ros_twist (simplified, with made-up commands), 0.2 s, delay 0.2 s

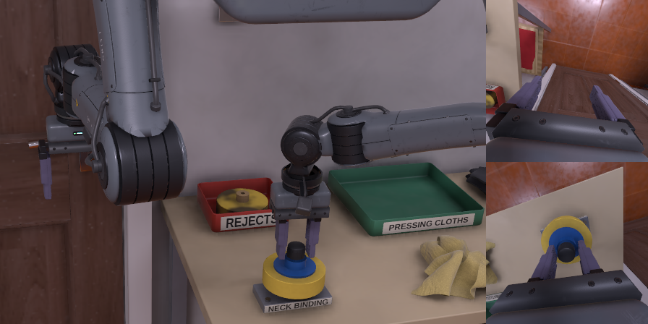R 178 -84 106, 0 0 -100, 11 99 0, 43. L 265 277 219, 0 0 -100, 0 100 0, 94. Base. Camera -936 372 819, 87 -27 -42, -28 -96 5

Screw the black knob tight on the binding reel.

right_twist: {linear: {x: 0.001, y: 0.002, z: 0.002}, angular: {x: 0.00, y: 0.00, z: 1.96}}
right_gripper: {position: 0.043}
left_twist: {linear: {x: 0.000, y: 0.000, z: 0.000}, angular: {x: 0.00, y: 0.00, z: 0.00}}
left_gripper: {position: 0.094}
cmd_vel: {linear: {x: 0.000, y: 0.000}, angular: {z: 0.00}}
